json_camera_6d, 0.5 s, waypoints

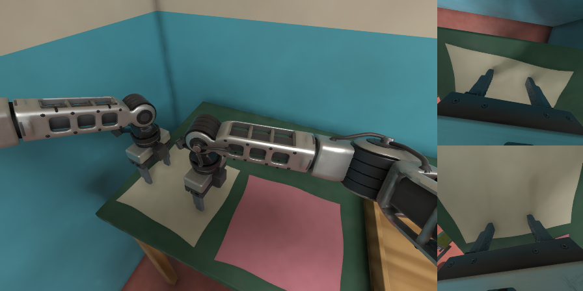R -27 129 523, 0 73 69, 49 -60 63, 70. L -180 73 584, 0 73 69, 49 -60 63, 69. Base. Camera 475, 0 -72 -69
{"right": {"position": [-0.027, 0.129, 0.523], "rotation": [-0.870, -0.337, 0.360, 0.493, -0.600, 0.630], "gripper": 0.070}, "left": {"position": [-0.180, 0.073, 0.584], "rotation": [-0.871, -0.340, 0.353, 0.490, -0.598, 0.634], "gripper": 0.069}, "base": [0.000, 0.000, 0.000]}

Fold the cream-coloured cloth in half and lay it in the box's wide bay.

{"right": {"position": [-0.026, 0.131, 0.525], "rotation": [-0.870, -0.340, 0.356, 0.493, -0.600, 0.630], "gripper": 0.070}, "left": {"position": [-0.178, 0.072, 0.586], "rotation": [-0.878, -0.334, 0.343, 0.479, -0.601, 0.640], "gripper": 0.069}, "base": [0.000, 0.000, 0.000]}
